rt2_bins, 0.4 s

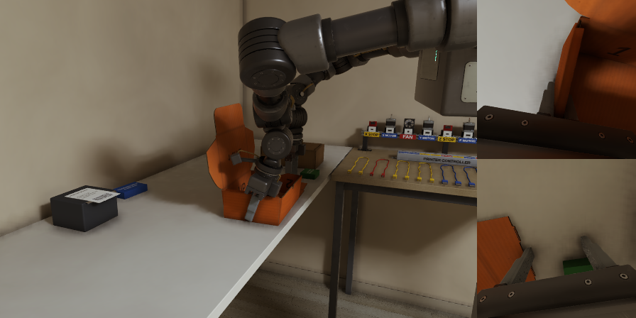R 488 -369 812, 1 0 -100, -8 -100 0, 83. L 524 66 819, 32 -3 -95, -8 -100 0, 9. Base. Camera 285 958 1191, 28 -93 -23, -96 -29 0

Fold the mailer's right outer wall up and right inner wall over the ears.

0 129 137 130 128 128 128 64 128 128 128 128 128 128 255 128 128 128
